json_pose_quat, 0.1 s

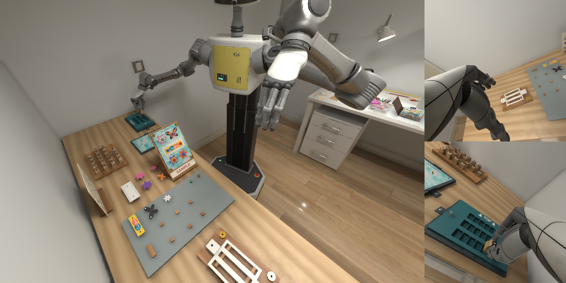R 293 -662 80, -1 0 -100, 95 -31 -1, 4, tips 16 36 134, 18 64 135, 7 48 67, -11 46 60. L 592 356 474, 0 0 -100, -100 0 0, 104, tips 9 10 133, 25 -112 135, 7 -113 135, -11 -113 131. Base. Camera 1015 451 712, -65 -43 -63, -52 85 -4
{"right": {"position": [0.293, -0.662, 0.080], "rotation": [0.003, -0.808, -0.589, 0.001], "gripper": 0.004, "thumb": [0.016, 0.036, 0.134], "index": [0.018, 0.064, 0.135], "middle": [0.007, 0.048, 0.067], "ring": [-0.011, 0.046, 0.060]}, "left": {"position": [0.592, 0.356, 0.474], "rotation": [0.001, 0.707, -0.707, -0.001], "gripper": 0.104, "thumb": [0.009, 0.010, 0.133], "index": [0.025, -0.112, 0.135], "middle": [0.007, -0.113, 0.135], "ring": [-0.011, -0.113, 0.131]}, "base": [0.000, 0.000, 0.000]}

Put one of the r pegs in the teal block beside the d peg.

{"right": {"position": [0.294, -0.661, 0.064], "rotation": [0.003, -0.808, -0.589, 0.003], "gripper": 0.000, "thumb": [0.017, 0.046, 0.131], "index": [0.019, 0.054, 0.132]}, "left": {"position": [0.593, 0.356, 0.474], "rotation": [0.001, 0.707, -0.707, 0.000]}}
